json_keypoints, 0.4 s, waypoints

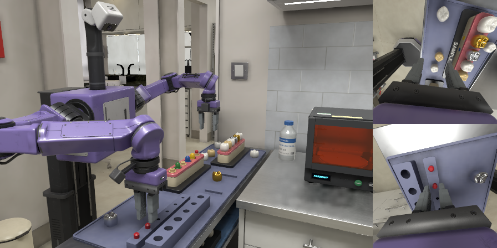R 421 -403 62, 0 0 -100, -98 18 0, 24. L 427 289 138, 0 0 -100, 98 -18 0, 55. Base. Camera 716 -1052 445, -28 94 -21, 96 28 -1
{"right": {"points": [421.0, -402.9, 182.2, 442.2, -406.8, 62.2, 399.4, -398.8, 62.2]}, "left": {"points": [427.4, 289.6, 258.3, 464.4, 282.6, 138.4, 390.6, 296.1, 138.3]}, "base": [0.0, 0.0, 0.000]}

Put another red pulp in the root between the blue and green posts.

{"right": {"points": [421.4, -402.3, 160.1, 442.6, -406.5, 40.1, 399.7, -398.4, 40.2]}, "left": {"points": [427.5, 289.7, 258.2, 464.5, 282.7, 138.3, 390.7, 296.2, 138.2]}}
